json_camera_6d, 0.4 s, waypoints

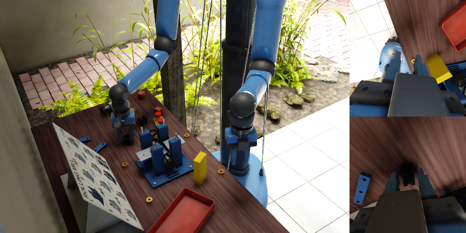R -208 89 1487, 6 80 59, 99 -11 5, 40. L 216 143 1151, 7 80 59, -100 8 0, 30. Base. Camera 1778, -7 -80 -60
{"right": {"position": [-0.208, 0.089, 1.487], "rotation": [-0.106, -0.586, 0.803, 0.992, -0.113, 0.048], "gripper": 0.040}, "left": {"position": [0.216, 0.143, 1.151], "rotation": [0.044, 0.591, -0.805, -0.997, 0.079, 0.003], "gripper": 0.030}, "base": [0.000, 0.000, 0.000]}

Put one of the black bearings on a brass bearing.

{"right": {"position": [-0.208, 0.089, 1.487], "rotation": [-0.106, -0.586, 0.803, 0.992, -0.113, 0.048], "gripper": 0.000}, "left": {"position": [0.216, 0.143, 1.151], "rotation": [0.044, 0.591, -0.805, -0.997, 0.079, 0.003], "gripper": 0.030}, "base": [0.000, 0.000, 0.000]}
